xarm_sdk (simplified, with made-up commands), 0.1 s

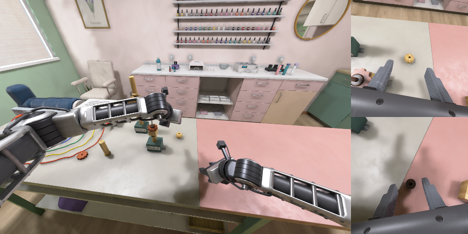R 427 -94 50, 51 35 -79, 57 -82 0, 47. L 557 73 197, 66 -13 -74, -20 -98 -1, 60. Base. Head 6 36. Camera 127 10 525, 81 9 -58, 11 -99 0
right.set_servo_cartesian([426.8, -94.2, 50.3, 179.9, -38.1, 34.7])
right.set_gripper_position(359)
left.set_servo_cartesian([557.5, 73.1, 196.5, -179.5, -41.9, -11.8])
left.set_gripper_position(465)
base.move(0.0, 0.0, 0.0)
head.move(6.5, 35.6)

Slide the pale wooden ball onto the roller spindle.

right.set_servo_cartesian([426.7, -94.4, 50.5, 179.9, -38.1, 34.7])
left.set_servo_cartesian([584.7, 63.3, 148.8, -179.6, -41.9, -12.7])
